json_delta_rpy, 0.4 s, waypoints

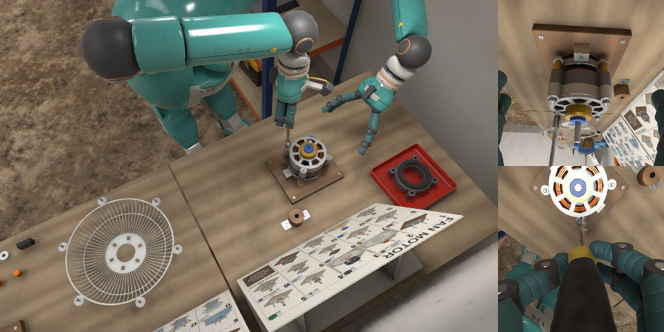R 447 -31 245, 1 0 -100, 49 -87 0, 15, tips 0 -16 145, 12 15 145, -12 16 146. L 527 108 134, -13 -56 -82, 97 -24 1, 126, tips 0 75 146, 12 -74 147, -12 -74 147. Base. Camera 762 -419 930, -36 30 -88, 68 73 -3

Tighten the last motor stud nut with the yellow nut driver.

{"right": {"position": {"x": -0.5, "y": 1.1, "z": 8.7}, "rotation": {"roll": 0.1, "pitch": 0.4, "yaw": -18.2}, "grip": 0.00, "thumb": {"thumb_x": 0.0, "thumb_y": 21.0, "thumb_z": -10.0}, "index": {"index_x": 0.0, "index_y": -18.1, "index_z": -8.0}, "middle": {"middle_x": 0.0, "middle_y": -17.9, "middle_z": -8.0}}, "left": {"position": {"x": 0.0, "y": -0.1, "z": -0.2}, "thumb": {"thumb_x": 0.0, "thumb_y": 0.7, "thumb_z": 0.1}, "index": {"index_x": 0.0, "index_y": 1.0, "index_z": -0.3}, "middle": {"middle_x": 0.0, "middle_y": 0.9, "middle_z": -0.4}}, "base": {"forward": 0.0, "left": -0.1, "turn_left": 0.0}}
